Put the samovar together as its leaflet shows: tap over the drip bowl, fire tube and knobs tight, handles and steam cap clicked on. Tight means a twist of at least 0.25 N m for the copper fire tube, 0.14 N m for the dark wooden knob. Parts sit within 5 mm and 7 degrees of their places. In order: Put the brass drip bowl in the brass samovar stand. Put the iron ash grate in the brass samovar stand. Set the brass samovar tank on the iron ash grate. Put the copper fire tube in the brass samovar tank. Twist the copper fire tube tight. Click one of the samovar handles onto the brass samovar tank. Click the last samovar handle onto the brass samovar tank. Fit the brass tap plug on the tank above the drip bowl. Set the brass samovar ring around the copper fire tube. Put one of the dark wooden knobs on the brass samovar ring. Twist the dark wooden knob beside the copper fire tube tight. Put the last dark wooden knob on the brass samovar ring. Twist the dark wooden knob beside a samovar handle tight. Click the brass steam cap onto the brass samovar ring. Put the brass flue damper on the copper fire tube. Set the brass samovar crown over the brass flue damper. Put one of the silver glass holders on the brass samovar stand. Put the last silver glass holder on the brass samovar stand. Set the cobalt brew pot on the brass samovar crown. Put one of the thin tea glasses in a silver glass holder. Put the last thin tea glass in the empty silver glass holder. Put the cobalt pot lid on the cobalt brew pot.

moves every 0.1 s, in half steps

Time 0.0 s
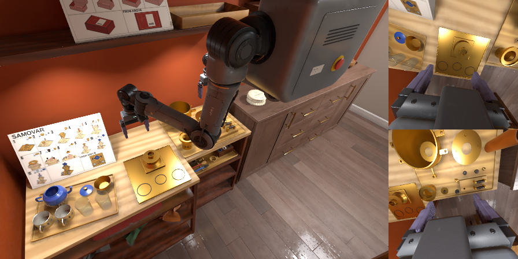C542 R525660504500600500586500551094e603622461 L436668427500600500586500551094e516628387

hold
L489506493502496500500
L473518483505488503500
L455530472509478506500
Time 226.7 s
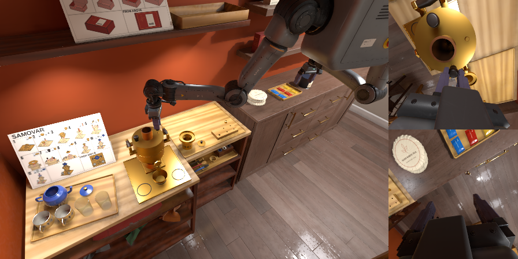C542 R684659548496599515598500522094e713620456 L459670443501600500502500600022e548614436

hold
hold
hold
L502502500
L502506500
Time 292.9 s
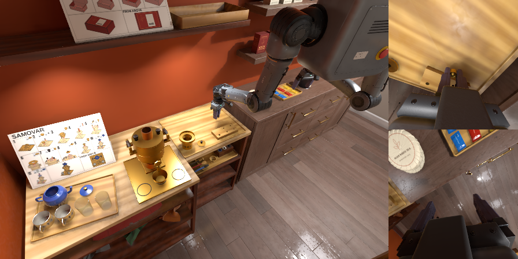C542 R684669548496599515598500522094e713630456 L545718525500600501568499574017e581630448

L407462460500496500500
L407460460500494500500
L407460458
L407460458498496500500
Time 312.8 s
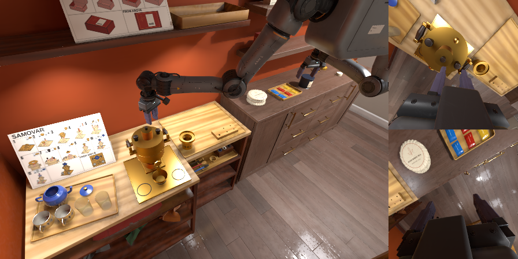C542 R684649548496599515598500522094e713610456 L456659441499600502552499586036e546603435

L581548547
L580558545
L576564544
L572568543500498500500
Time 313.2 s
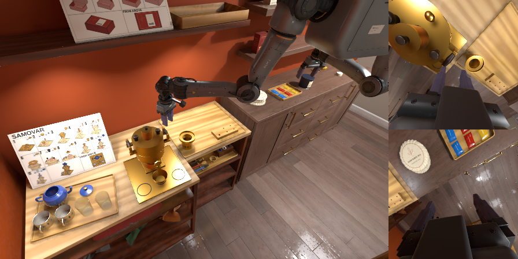C542 R684649548496599515598500522094e713610456 L471670450500600501551499586036e562609436

L568574540
L562580534
L550588529500498500500
L536596521
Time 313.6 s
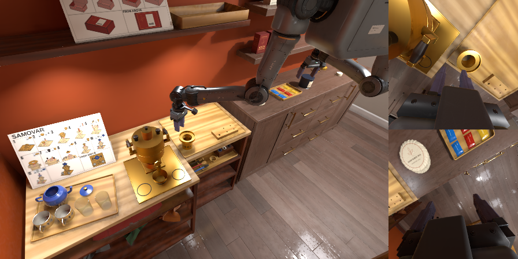C542 R684649548496599515598500522094e713610456 L487689459500600500550500587036e571611435

L523590514
L513568507
L505544503
L500520500
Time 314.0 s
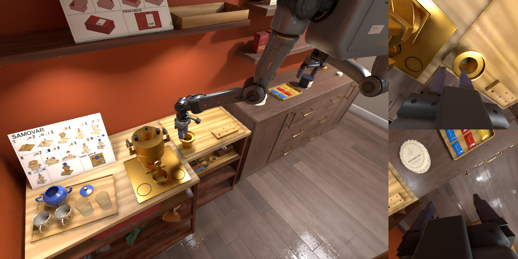C542 R684649548496599515598500522094e713610456 L490704461501600500549499587036e568610437

hold
L500500500
L502500500498500500500
hold
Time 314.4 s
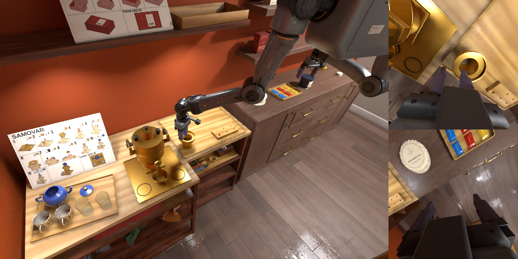C542 R684649548496599515598500522094e713610456 L490706461500600500549500587036e567610437

hold
L500500500500500500491
hold
hold
hold
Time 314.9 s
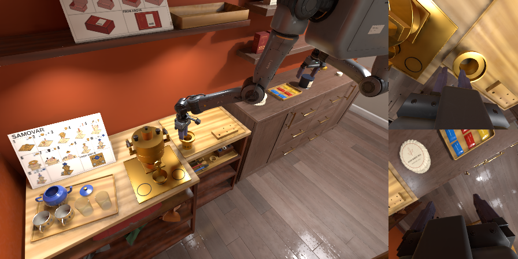C542 R684649548496599515598500522094e713610456 L490706461500600500549500587027e567610437

hold
hold
L498506500
L498518500
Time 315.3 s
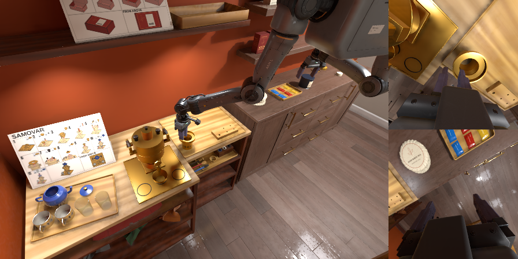C542 R684649548496599515598500522094e713610456 L490707461500600500549500587027e567610437

L498530500502498500500
L500538500
L500538500500500502500
L500530500
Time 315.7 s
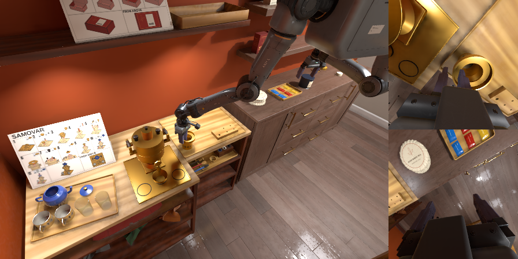C542 R684649548496599515598500522094e713610456 L490715461500600500549500587027e562609438

L500518500
L500508500
hold
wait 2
L500500498500500500473
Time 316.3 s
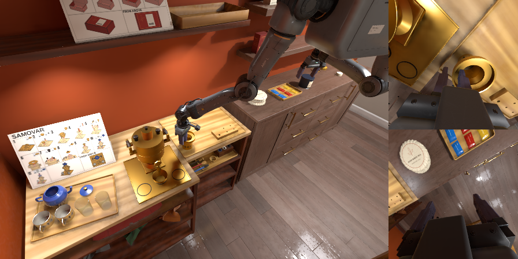C542 R684649548496599515598500522094e713610456 L490717461499600500549500587027e560608439

hold
L500500500
hold
hold
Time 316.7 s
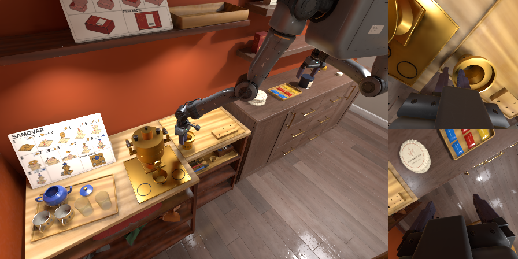C542 R684649548496599515598500522094e713610456 L490717461499600500549500587017e560608439

hold
hold
hold
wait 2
L500480500
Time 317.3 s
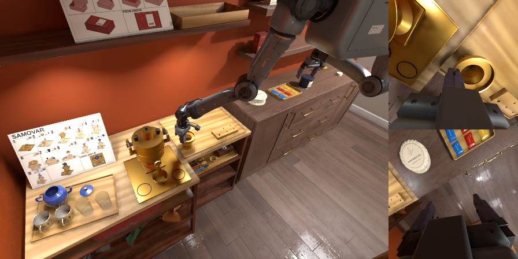C542 R684649548496599515598500522094e713610456 L490717461500600500549500587005e560608439

L498454500
L496426499
L493404496
L487396493501500502500
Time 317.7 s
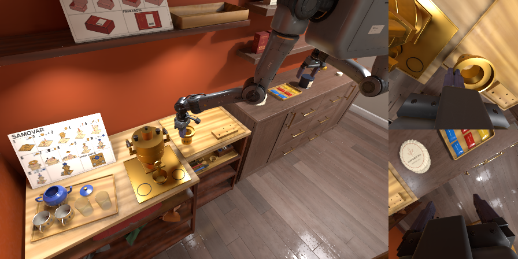C542 R684649548496599515598500522094e713610456 L489701461499600500549500587005e569610436

L482396489
L475396484501502502500
L468396480501502504500
L463400476500500508500
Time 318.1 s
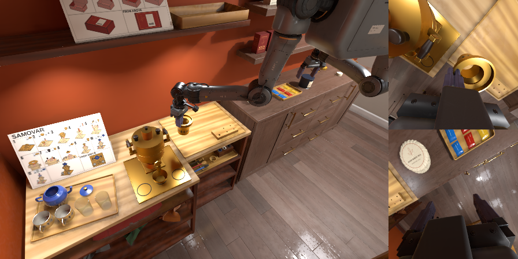C542 R684649548496599515598500522094e713610456 L484678457496600501550501587005e573611434

L457402473502500509500
L451406467502500509500
L443410463501500511500
L441414463501500513500
